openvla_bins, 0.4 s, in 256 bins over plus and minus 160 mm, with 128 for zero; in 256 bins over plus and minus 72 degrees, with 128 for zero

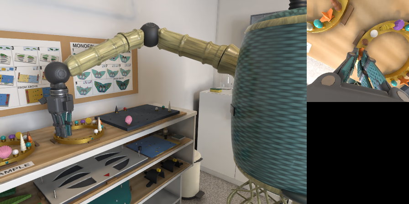R -356 118 778, 0 98 22, 42 -20 89, 10. Base. Camera 1162, 0 -98 -21

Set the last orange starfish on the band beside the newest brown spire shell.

128 132 129 128 128 128 0 128 128 128
